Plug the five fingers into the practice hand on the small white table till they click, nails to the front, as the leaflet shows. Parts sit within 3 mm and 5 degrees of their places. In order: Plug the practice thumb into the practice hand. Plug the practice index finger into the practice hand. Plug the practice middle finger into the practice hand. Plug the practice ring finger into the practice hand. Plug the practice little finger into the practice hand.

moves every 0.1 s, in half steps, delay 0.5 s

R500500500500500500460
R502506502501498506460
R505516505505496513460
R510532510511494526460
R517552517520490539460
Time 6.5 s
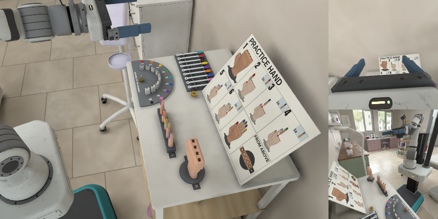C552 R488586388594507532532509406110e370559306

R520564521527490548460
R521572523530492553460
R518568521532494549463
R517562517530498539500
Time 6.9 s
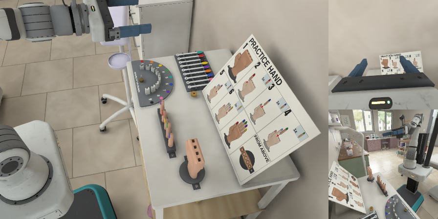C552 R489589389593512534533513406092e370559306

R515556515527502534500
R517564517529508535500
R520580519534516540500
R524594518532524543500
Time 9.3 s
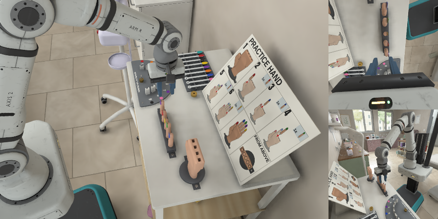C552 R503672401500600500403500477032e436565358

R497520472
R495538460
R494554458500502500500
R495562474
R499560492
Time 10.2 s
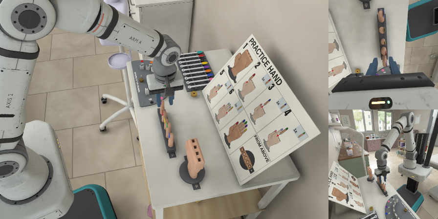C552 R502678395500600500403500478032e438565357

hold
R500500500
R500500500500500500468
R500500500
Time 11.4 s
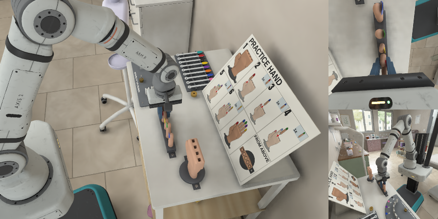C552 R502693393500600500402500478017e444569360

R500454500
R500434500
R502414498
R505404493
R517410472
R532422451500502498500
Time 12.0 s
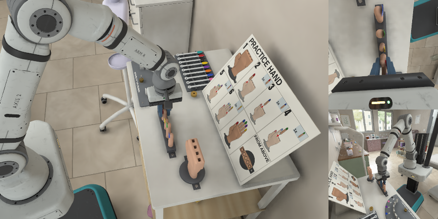C552 R502690393500600500402500478017e443568359

R544436433
R549448426
R548460422
R547466424
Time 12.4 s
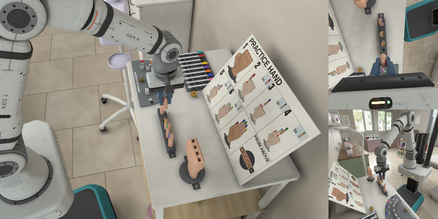C552 R502671392500600500402500478017e435563354

R540474429
R533484437
R525494447500500498500
R519500458
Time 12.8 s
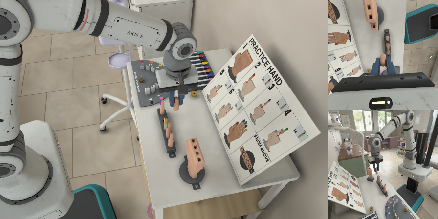C552 R512658377501600500402501479017e432560347

R511502471
R505504483
R500502492
hold
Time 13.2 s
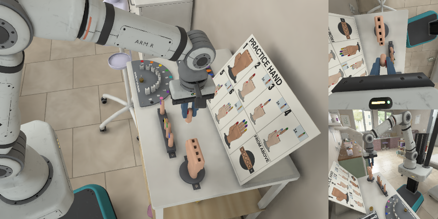C552 R520653362501600500402501479017e435561342

hold
hold
R501514504
R499532504
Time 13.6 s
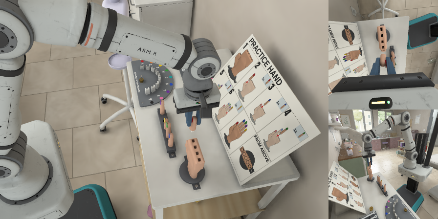C552 R522653357502600500402502479017e436561340

R499554504
R500566502
R500556500
R500536500
R498520500
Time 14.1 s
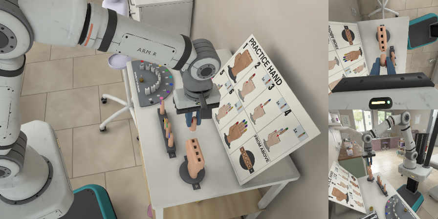C552 R522654357502600500402502479017e436561340

R498516500
R500516500
R500518500
R500520500
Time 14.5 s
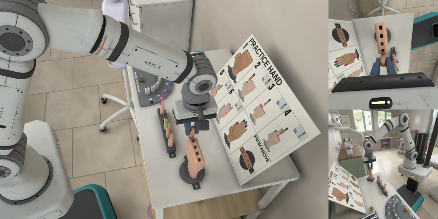C552 R522667357502600500402502479017e441564341

R500520500
R500520500
R500522500
R500516500
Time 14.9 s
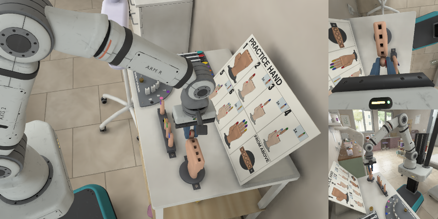C552 R522670357502600500402502479017e443565341

R500512500
R500502500
R500496500
R500494500
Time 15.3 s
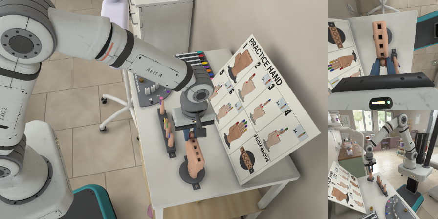C552 R522673357503600500402503479017e444565342

hold
hold
R500494500500500502515
hold
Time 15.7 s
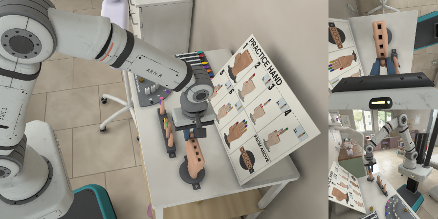C552 R522673357503600500402503479017e444565341

hold
hold
hold
hold
hold
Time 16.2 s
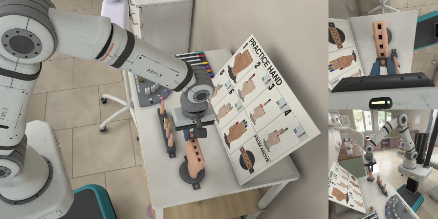C552 R522673357502600500402502479018e444565341

hold
R498490500
R494478503
R482470512
R467470520
R450496528
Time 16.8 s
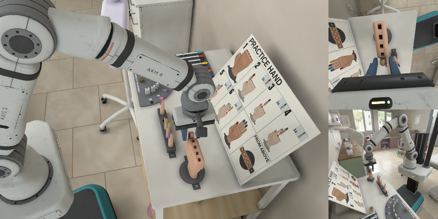C552 R522672357502600500402502479032e444565341

R437524532498500502500
R448538528
R469542518
R483534509500500502500
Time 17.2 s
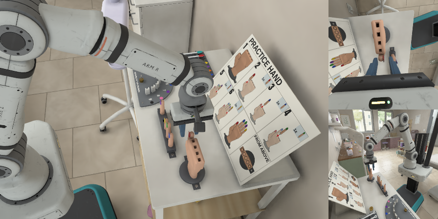C552 R520668359502600500402502479033e441563341

R493520503
R498510500
hold
hold
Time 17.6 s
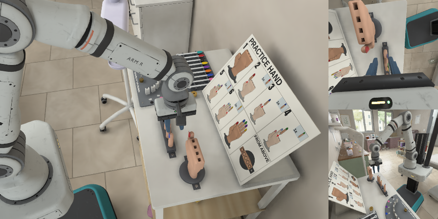C552 R509673365502600500402501479032e435561343

hold
R502510500
R502522500
R500534500
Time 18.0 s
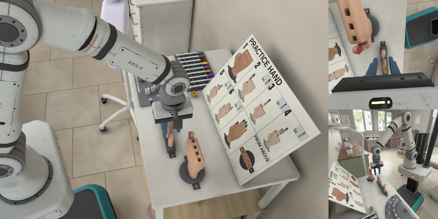C552 R507677366501600500402501479032e437562344

R500542500
R500538500
R500530500
R500518500
R498512500
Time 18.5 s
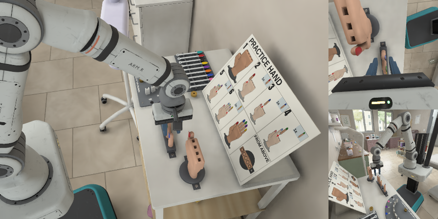C552 R508679366501600500402501479032e438563345

hold
hold
R500500500500500502468
hold
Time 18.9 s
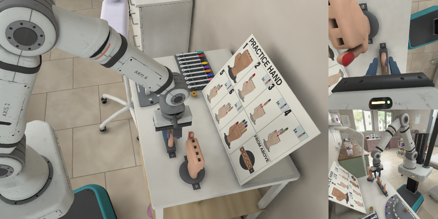C552 R508687366501600500402501479032e443565346

hold
hold
hold
hold
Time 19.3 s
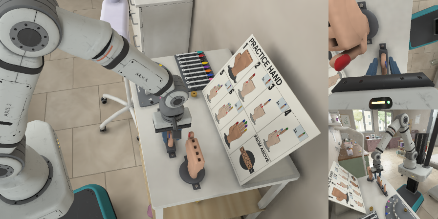C552 R508689366501600500402501479032e443566346

hold
hold
R500488498
R500472498
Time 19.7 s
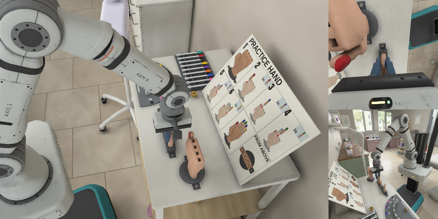C552 R508689366500600500402500479015e444566346

R500448500
R500428500
R500408500
R502396498
R508392490500500498500
R518398478
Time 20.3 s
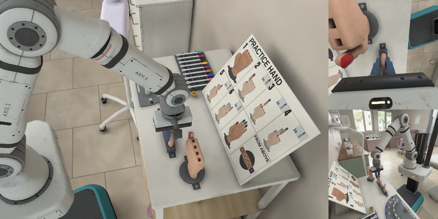C552 R508686365500600500402500479015e442565346

R535418459
R550440442
R555462437500500500500
R551482446
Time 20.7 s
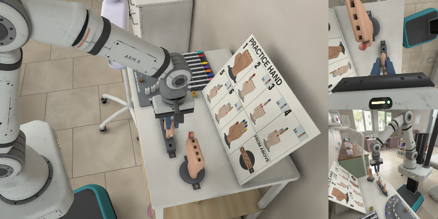C552 R508667365500600500402500479015e432560343

R539506468
R527524491500500498500
R511524506
R500514510
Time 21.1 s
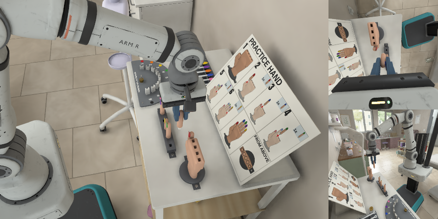C552 R515649357501600500402501479015e429558339

R499506506
hold
hold
R498500500
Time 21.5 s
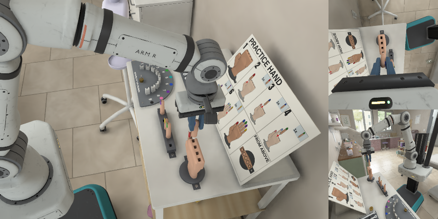C552 R523649350501600500402501479015e435561337

R498502500
R500508500
R500514498
R498516498
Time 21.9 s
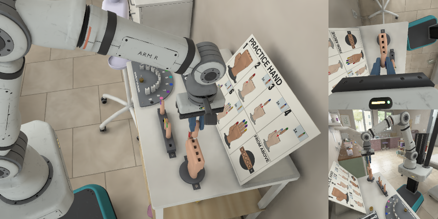C552 R524651351502600500402502479015e436561338

R498516500
R500516500
R500518500
R500520500
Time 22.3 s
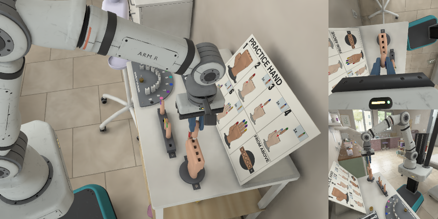C552 R523652351502600500402502479015e436561338

R500520500
R500520500
R500522500
R500516500
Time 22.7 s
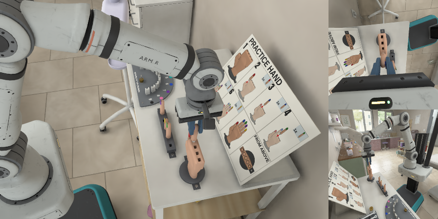C552 R523656351502600500402502479015e438562338

R500510500
R500502500
R500496500
R500494500
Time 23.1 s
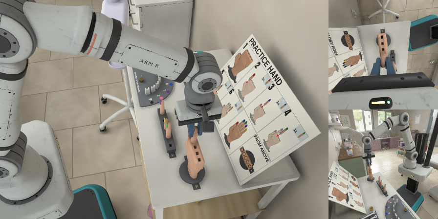C552 R523658351503600500402503479015e438562338

hold
hold
R500494500500500500517
hold
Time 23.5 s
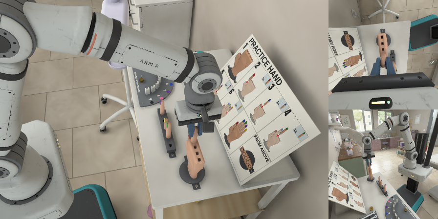C552 R523658351502600500402503479015e438562338

hold
hold
hold
hold
hold
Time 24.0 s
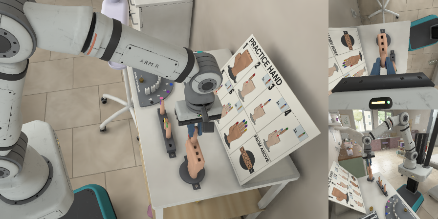C552 R523658351502600500402502479016e438562338

hold
R500490500
R500476500
R500456500
R498442502
R487450517
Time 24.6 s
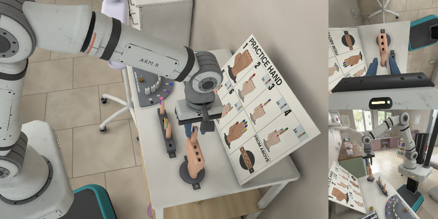C552 R523657351502600500402502479032e438562338

R474472533500500502500
R464514547
R459552554
R458572557
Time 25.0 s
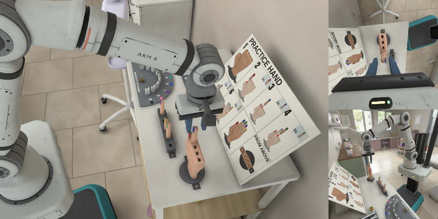C552 R523650351502600500402502479032e436561338

R459574554
R462572548500500502500
R467568541
R473560531
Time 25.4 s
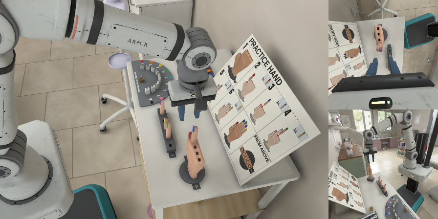C552 R517649359502600500402502479032e431559339

R482548524
R490534512500500500500
R495520505
R498508502
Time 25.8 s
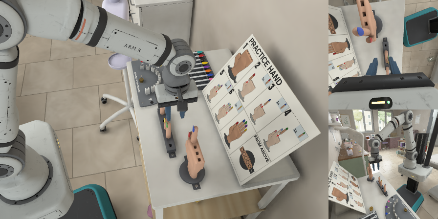C552 R509665370501600500402501479032e432560343

R500502500
hold
hold
R500510500
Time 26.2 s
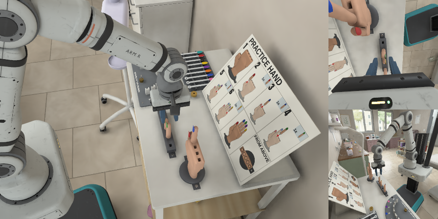C552 R506674374501600500402500479032e435561347

R500522500
R500534500
R500540498
R500538500
R500530500
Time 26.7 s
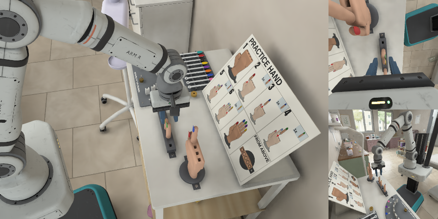C552 R506675374501600500402501479032e435562347

R500520500
R500512500
hold
hold
